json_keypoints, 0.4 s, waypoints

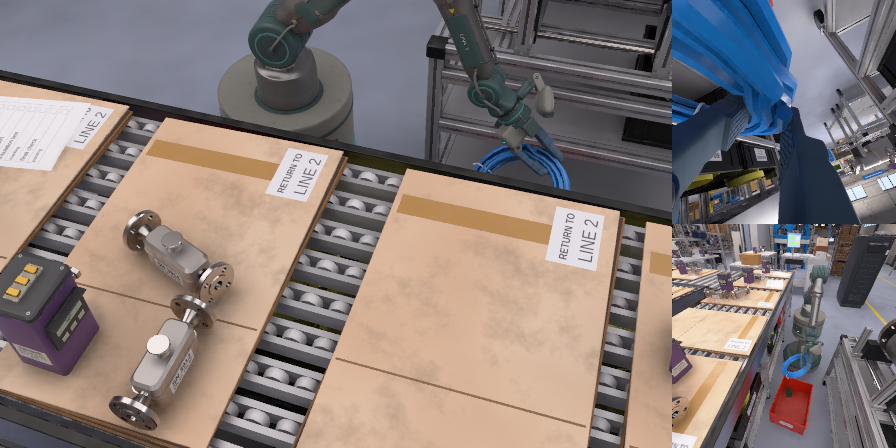R 487 480 718, 49 51 -71, -17 85 50, 33. Camera 1456 -448 1975, -61 23 -76, 42 91 -6
{"arm": {"points": [428.5, 419.0, 803.0, 491.9, 457.7, 705.0, 482.7, 503.1, 731.6]}}

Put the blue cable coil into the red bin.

{"arm": {"points": [441.4, 391.7, 721.0, 504.8, 436.6, 628.1, 507.5, 462.8, 648.5]}}
